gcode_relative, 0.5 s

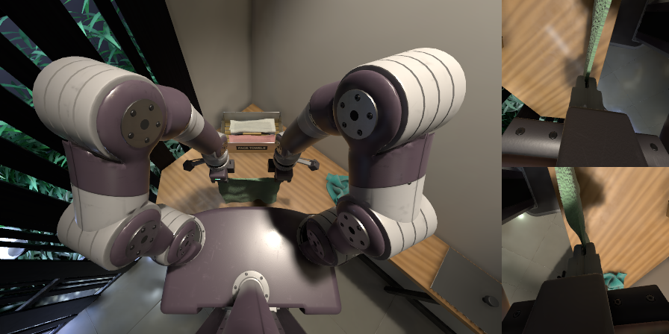R 273 -98 1046, 1 0 -100, 100 0 1, 5. L 270 98 1047, 1 -1 -100, -100 0 -1, 3. Base. Head 0 63. Camera 3 0 1659, 45 0 -89, 0 -100 0

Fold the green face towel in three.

T1 G91 G1 X36.3 Y-0.4 Z-39.8 A0.0 B0.0 C0.0 S0.0
T2 G91 G1 X35.9 Y0.4 Z-40.0 A0.0 B0.0 C0.0 S2.9
